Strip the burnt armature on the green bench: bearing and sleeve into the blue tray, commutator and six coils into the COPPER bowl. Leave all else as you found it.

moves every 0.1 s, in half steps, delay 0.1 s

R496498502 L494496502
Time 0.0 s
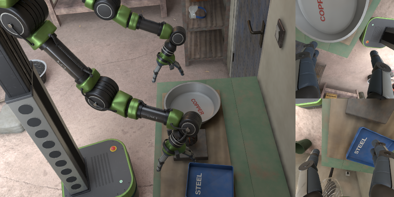C546 R491773417500600500596500527126t500425646i512574647m488574647e428696451 L488765539500600500404500473126t500575645i512426647m488426647e429667559

B504500500
B514500500
R500498502 B526500500
Le494506502 B534501500
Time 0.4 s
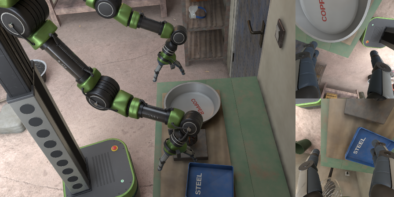C546 R495772419500600500596499527126t500425646i512574647m488574647e434696452 L491764540500600500404500473126t500575645i512426647m488426647e436666560

B537501500
B532500500
B522500500
hold
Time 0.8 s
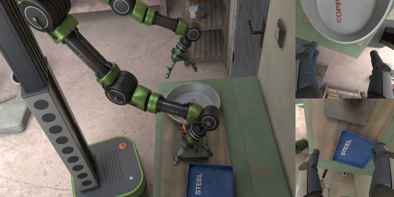C546 R511773424499600500596501527126t500425646i512574647m488574647e446696456 L508766545499600500404499473126t500575645i512426647m488426647e448667564

hold
L474486500
hold
hold
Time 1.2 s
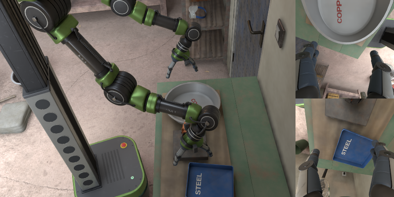C546 R507772422500600500596499527126t500425646i512574647m488574647e445697456 L504764544500600500404500473126t500575645i512426647m488426647e447668564

hold
hold
hold
hold
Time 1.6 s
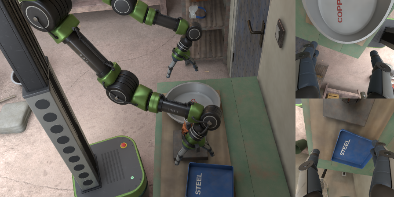C546 R510773423499600500596500527126t500425646i512574647m488574647e447696456 L507765545499600500404499473126t500575645i512426647m488426647e448667564

hold
hold
hold
hold
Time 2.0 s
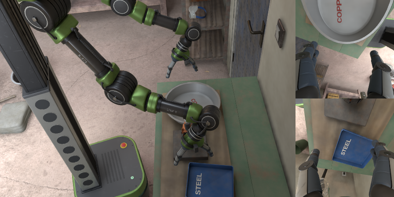C546 R508772423500600500596500527126t500425646i512574647m488574647e446696456 L505764544500600500404500473126t500575645i512426647m488426647e447668564

R500504502 L496504504e504502500
R498518502e504518498 L494518502e502516500
R494536502e504534498 L492534502e506526498
R494548502e506544498 L492546500e512528498
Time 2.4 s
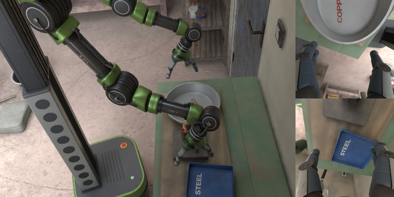C546 R509776423500600500596500527126t500425646i512574647m488574647e446699456 L506768545500600500404500473126t500575645i512426647m488426647e448670564

R496550500e506548498 L494548502e510534498
R498542500e504548498 L496542502e498556500
R498526502e504532498 L496526502e492546502
R498510502 Le494526502
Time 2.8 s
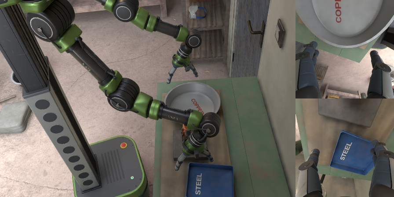C546 R509784423500600500596500527126t500425646i512574647m488574647e446708456 L506776545500600500404500473126t500575645i512426647m488426647e448679564

hold
hold
R508488496500494500500t500506500i500494500m500494500 L510484514500496496500
R522476492500488500500t500512500i500488500m500488500 L529470529498494492500
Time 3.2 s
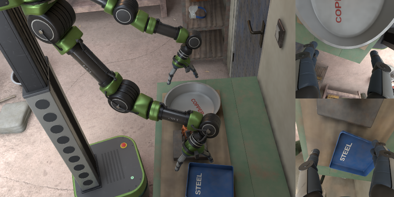C546 R509784423500600500596500528126t500426646i512572647m488572647e446708456 L506776545500600500404500472126t500575645i512426647m488426647e448679564

R536464491500480500500t500511500i500489500m500489500 L551454545498490488500
R542456491500472498500t500511499i500490499m500490499 L561446555498488486500
R542452493500468498500t500511499i500489499m500489499 L567440563498486484500
R540448495500466498500t500511500i500489500m500489500 L567438565498486484500
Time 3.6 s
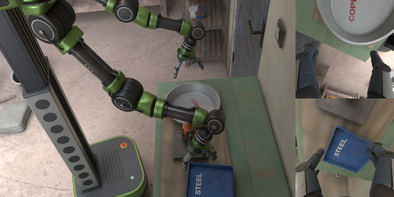C546 R516777421500600500591500542099t500441645i512557647m488557647e451705455 L518767554508600499406507466126t500575645i512426647m488426647e449678570

R536446499500466500500t500512500i500488500m500488500 L563436567498486484500
R534442503500466500500t500513500i500487500m500487500 L561434569498486484500
R532436507500466498500t500512500i500488500m500488500 L557434573498486484500
R526434512500464498500t500512500i500488500m500488500 L553434573500488484500
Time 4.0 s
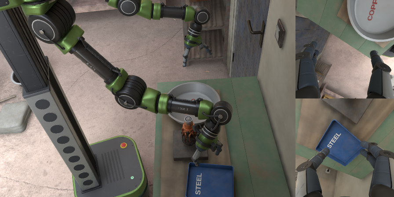C546 R523767421500600501580499560069t500456645i512543646m488543646e454703456 L530757565517598499411515458126t500575645i512426647m488426647e452674576

R520432516498464498500i500493500m500493500 L547438571500488486500
R516432520498466500500t500506500i500495500m500495500 L539442567500488486500
R510432524500466500500i500497500m500497500 L529452553500490488500
R505432530500466500500i500499500m500499500 L517466540
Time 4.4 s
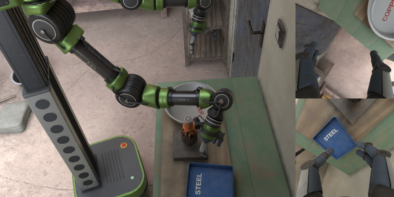C546 R527756424501600500565499576054t500465646i512535647m488535647e454704459 L538747577526597501416523451126t500575645i512426647m488426647e453672582

R497432534500466498500t500510498i500492499m500492499 L508480522
R493434538500466498500t500503500i500497500m500497500 L500490510500498498500
R487440542500466500500t500506499i500495499m500495499
R481444546500466500500t500497501i500500501m500500501
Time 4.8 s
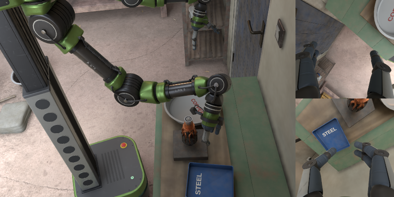C546 R526744430501600501548499588044t500470645i512531646m488531646e451706462 L540745580527596501417524450126t500575645i512426647m488426647e454671583

R475448548498466500500
R471454549498464500500
R469462551500464502500t500499500
R465468551500466502500
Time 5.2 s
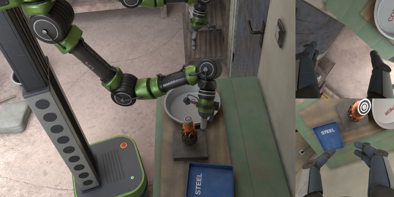C546 R522736439501600500527500596046t500468646i512531647m488531647e445710466 L540744580527596501417524450126t500575645i512426647m488426647e454671583

R463478551500466502500
R461484549500466500500
R461492549500466500500
R461498545500466500500
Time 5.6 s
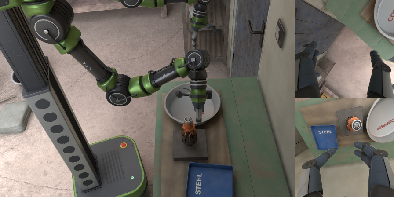C546 R516733447501600500507500600046t500468645i512531647m488531647e438714470 L540745580527596501417524450126t500575645i512426647m488426647e454671583

R461508543500466500500
R461516541500468500500
R465524537500470500500
R469528531500476502500
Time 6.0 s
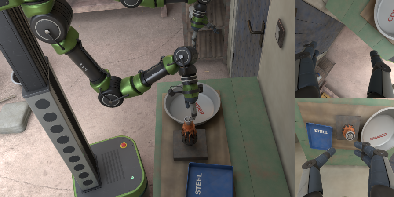C546 R510736454501600500487500599046t500468645i512531647m488531647e429717472 L540744580527596501417524450126t500575645i512426647m488426647e454671583

R480526522500484502500
R488520512500490500500
R492514506
R494512504
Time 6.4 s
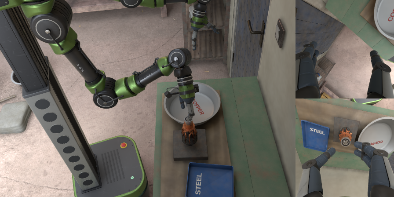C546 R507740457500600500479500598046t500468645i512531647m488531647e424719473 L540744580527596501417524450126t500575645i512426647m488426647e454671583

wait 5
R496498502
R496496502
hold
hold
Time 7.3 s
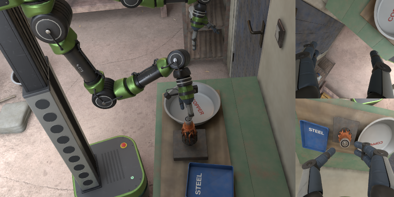C546 R507741458500600500479500598046t500468645i512531647m488531647e423719473 L540744580527596501417524450126t500575645i512426647m488426647e454671583

hold
R498516500
R498532500
R498544500
R498544500
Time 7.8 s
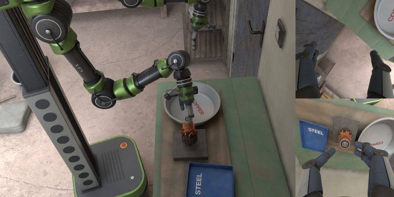C546 R507744458500600500479500598046t500468645i512531647m488531647e421719473 L540744580527596501417524450126t500575645i512426647m488426647e454671583

R498538500
R498530502
R498522502
R498518502t500504500i500495499m500495499
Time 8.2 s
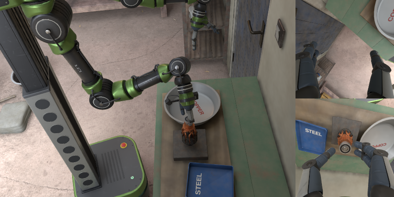C546 R507751457500600500479500598046t500468645i512531647m488531647e420720473 L540744580527596501417524450126t500575645i512426647m488426647e454671583

R498512500t500505500i500494499m500494499
R498506500t500505500
Rt500505500i500495500m500495500
Rt500505500i500496500m500496500
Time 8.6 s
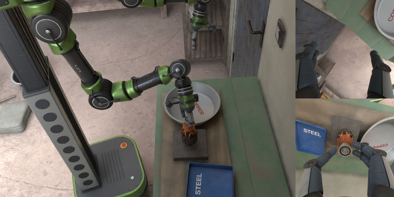C546 R507753457500600500479500598036t500473645i512526646m488526646e419720473 L540744580527596501417524450126t500575645i512426647m488426647e454671583

Rt500505500i500496500m500496500
Rt500505500i500496500m500496500
Rt500505500i500496500m500496500
Rt500499500i500496500m500501500
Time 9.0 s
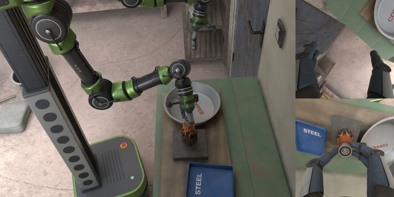C546 R507753457500600500479500598027t500478646i512521646m488522647e419720473 L540744580527596501417524450126t500575645i512426647m488426647e454671583

R496494502t500501500i500500501m500499500
R496488502t500510497i500494498m500493498
R498482502t500518493i500489496m500487496
R498480500t500518493i500488496m500487496
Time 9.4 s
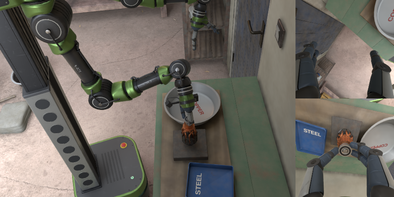C546 R507753457500600500479500598025t500479646i512519646m488521647e419720473 L540745580527596501417524450126t500575645i512426647m488426647e454671583

R498480502t500520492i500487495m500486495 L494496502
Rt500520491i500485494m500484494
Rt500521491i500484494m500483494
hold
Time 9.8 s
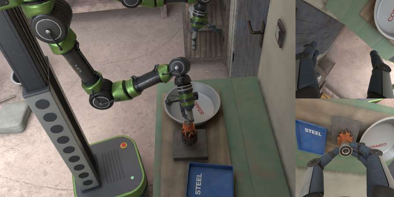C546 R507750458500600500479500598023t500480644i512520646m488521646e420719473 L540744580527596501417524450126t500575645i512426647m488426647e454671583

Rt500520492m500482494
hold
hold
R496478486t500516494i500487496m500486495
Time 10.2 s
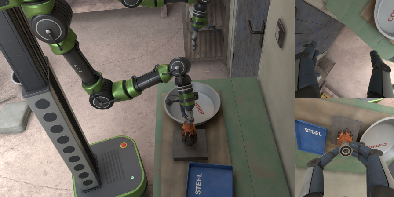C546 R507750458500600500479500598023t500480644i512520646m488521647e420719473 L540744580527596501417524450126t500575645i512426647m488426647e454670583

R499464470t500514495i500490496m500488496
R505474434t500512496i500491497m500489496
R510504406500500502500t500510497i500492497m500490497
R512540390t500509498
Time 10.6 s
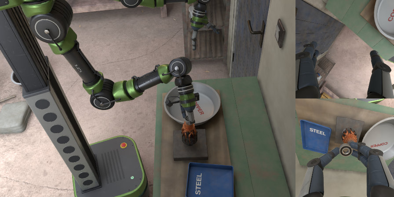C546 R508747448500600500479500598024t500480645i512520646m488522647e422719471 L540744580527596501417524450126t500575645i512426647m488426647e454671583

R516564392t500508498i500492498m500491497
R518582402i500493498
R518592410i500494498
R518598418498500498500m500493498
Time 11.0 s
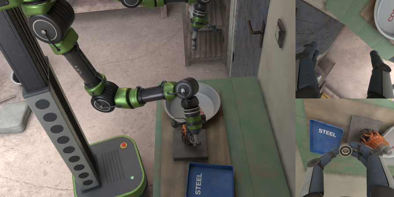C546 R512760430499600501479499598024t500479645i512520646m488521646e425718467 L540744580527596501417524450126t500575645i512426647m488426647e454670583

R517602422
R517606428t500508497
R517610436
R515608446i500495499
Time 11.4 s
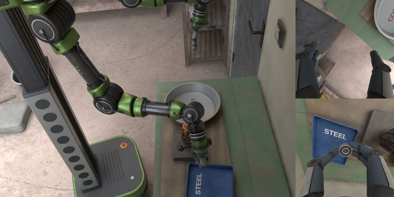C546 R515779416499600500479499598024t500479645i512520646m488521646e430716462 L540744580527596501417524450126t500575645i512426647m488426647e454671583

R511600460
R506582476t500508498
R502562488500500498500
R500544496
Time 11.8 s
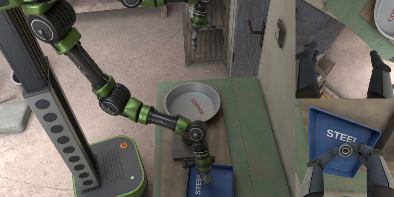C546 R517795410499600500479500598025t500479645i512520646m488522646e437713458 L540744580527596501417524450126t500575645i512426647m488426647e454671583

R498532500t500506499i500496499m500494499
R498518502t500502500i500499500m500498500
R496508502t500499500i500501500m500501500
Rt500498500i500502500m500502500
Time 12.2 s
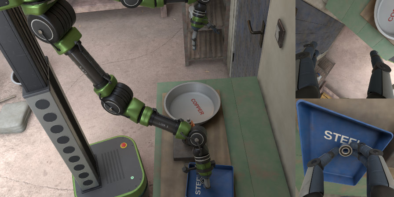C546 R517800410500600500479500598026t500478646i512521647m488522647e439712457 L540744580527596501417524450126t500575645i512426647m488426647e454671583

Rt500497500i500504500m500503500
Rt500496500i500504500m500504500
R498498502t500494500i500505500m500504500
Rm500502500
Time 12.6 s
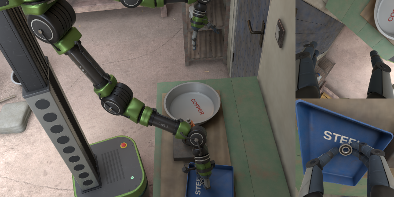C546 R517800410500600500479500598034t500474646i512525647m488526647e438712457 L540744580527596501417524450126t500575645i512426647m488426647e454671583

Rt500496500
hold
Rm500501500
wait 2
R498474502
R496448506i500499500m500499500
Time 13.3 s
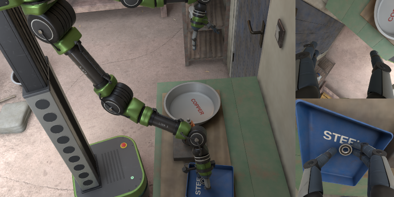C546 R517800410500600500479500598040t500471646i512527647m488527647e438712457 L540744580527596501417524450126t500575645i512426647m488426647e454671583

R494416520t500501500
R487396538
R483386556
R481384568t500501500
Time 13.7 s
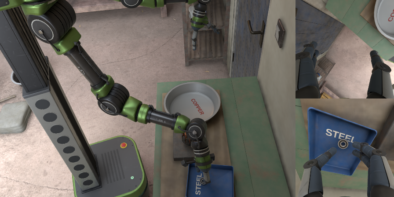C546 R516785414500600500479500598038t500471646i512527647m488526647e431716462 L540744580527596501417524450126t500575645i512426647m488426647e454671583

R479386576502500500500
R479386578
R477390580m500501500
R474392584
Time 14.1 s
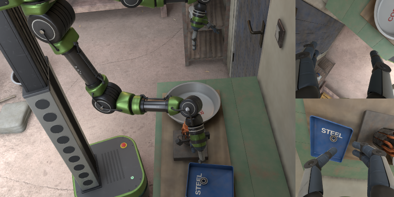C546 R513765427501600500479500598037t500472646i512527647m488526647e425718467 L540744580527596501417524450126t500575645i512426647m488426647e454670583

R474396590
R474402596
R476420602
R480442604
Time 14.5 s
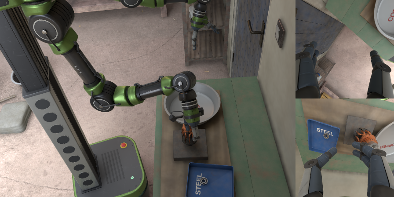C546 R509748443501600500479500598038t500472646i512527647m488527647e423719470 L540744580527596501417524450126t500575645i512426647m488426647e454670583

R486476584500500502500
R493504556
R497518530500500500500
R498518516
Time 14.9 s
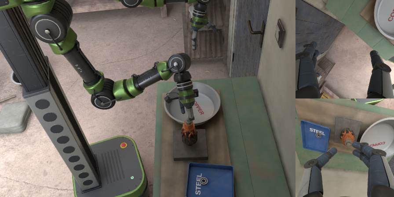C546 R507744456500600500479500598038t500472646i512527647m488527647e422719473 L540744580527596501417524450126t500575645i512426647m488426647e454670583

R498510508
hold
R498500502
hold
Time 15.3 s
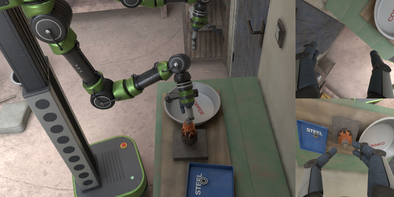C546 R507746457500600500479500598038t500472646i512527647m488527647e421719473 L540744580527596501417524450126t500575645i512426647m488426647e454671583

hold
R498516500
R498534500
R498540502
R498534502
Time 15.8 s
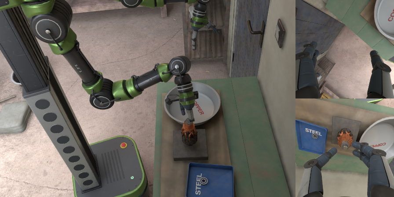C546 R507751457500600500479500598038t500472646i512527647m488527647e420720473 L540744580527596501417524450126t500575645i512426647m488426647e454670583

R498528502
R498522502t500504500i500496500m500495500
R498516500t500505500i500495500
Rt500505500i500495500m500495500
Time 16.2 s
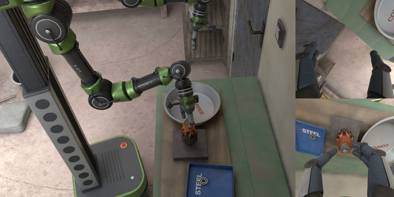C546 R507755458500600500479500598032t500475646i512524647m488524647e419720473 L540744580527596501417524450126t500575645i512426647m488426647e454670583

Rt500505500i500495500m500495500
Rt500505500i500495500m500495500
Rt500505500i500495500m500495500
Rt500505500i500495500m500495500
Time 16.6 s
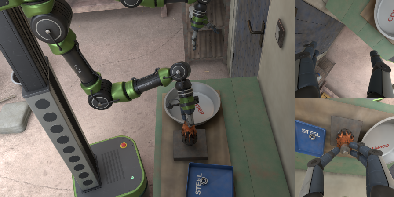C546 R507756457500600500479500598022t500481646i512519647m488520647e419720473 L540744580527596501417524450126t500575645i512426647m488426647e454670583

Rt500505500i500499500m500499500
Rt500503499i500497499m500497499
R498500500t500510496i500491497m500491497
Rt500517492i500485494m500485494
R498496502t500521489i500481492m500481492
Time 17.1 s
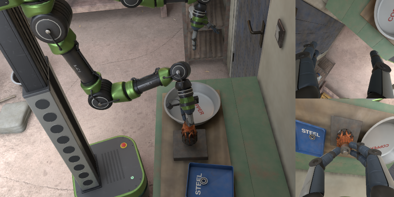C546 R507756457500600500479500598019t500483645i512519647m488519647e419720473 L540744580527596501417524450126t500575645i512426647m488426647e454670583

R498490502
R498480500t500521490i500481492m500480492
R498470500
R496462502i500484494m500485494
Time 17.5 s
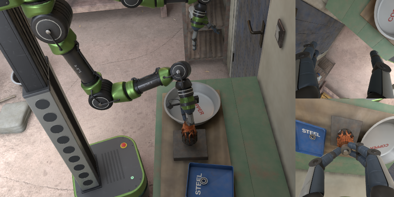C546 R507753457500600501479499598014t500485644i512516646m488516646e419720473 L540744580527596501417524450126t500575645i512426647m488426647e454670583

R496456504
R498458502
R498472502m500484494
hold
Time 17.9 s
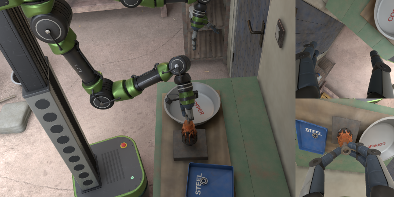C546 R507747458500600500479500598014t500485644i512516646m488516646e421719473 L540744580527596501417524450126t500575645i512426647m488426647e454670583

hold
hold
R506486478500498500500
R517482452500494500500
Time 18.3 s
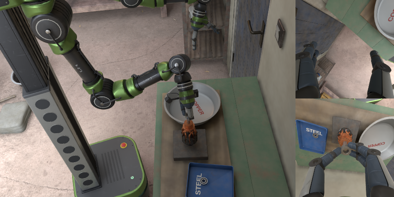C546 R507746457500600500478500598014t500485644i512516646m488517646e422719473 L540744580527596501417524450126t500575645i512426647m488426647e454671583

R533498421500492500500
R542526403500490500500
R548554397498490500500
R548572401498490500500
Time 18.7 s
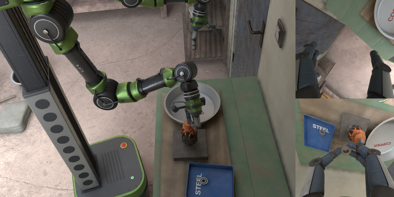C546 R515749441499600500473499596014t500485644i512516646m488517646e427718469 L540744580527596501417524450126t500575645i512426647m488426647e454670583

R546584407498490500500
R544590411500492498500
R542594417500492498500
R540598419498492498500
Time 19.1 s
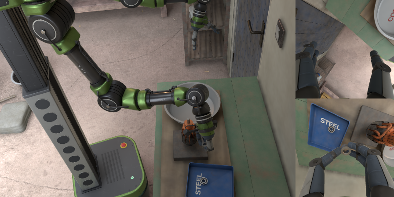C546 R523765425499600501468499595014t500485644i512516646m488517646e434715464 L540744580527596501417524450126t500575645i512426647m488426647e454671583

R537602423498492498500
R533606429498492498500
R527606438500494496500
R521600452
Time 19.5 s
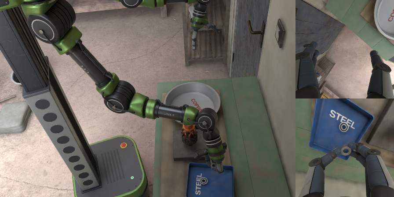C546 R530784412499600500463499593014t500485644i512516646m488517646e444709457 L540744580527596501417524450126t500575645i512426647m488426647e454671583

R513584470500496498500
R506564486498498498500
R500546496
R496534500t500514494i500488495m500487495
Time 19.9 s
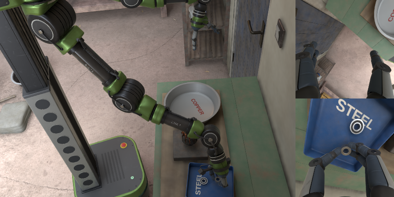C546 R532797407500600500462500593014t500485644i512516646m488517646e453703452 L540744580527596501417524450126t500575645i512426647m488426647e454671583

R496518502t500505499i500496499m500496499
R496506502t500499500i500501500m500501500
Rt500498500i500502500m500502500
Rt500497500i500503500m500503500
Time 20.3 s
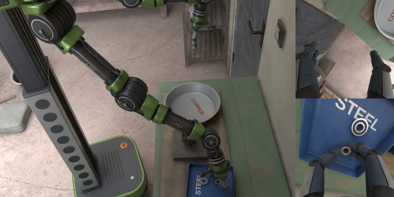C546 R532800407500600500462500593018t500482645i512517646m488518646e455701451 L540744580527596501417524450126t500575645i512426647m488426647e454671583

Rt500497499i500504500m500505500
Rt500494500i500507500m500507500
R496498502t500495501i500507501m500507501
Ri500507501m500506501
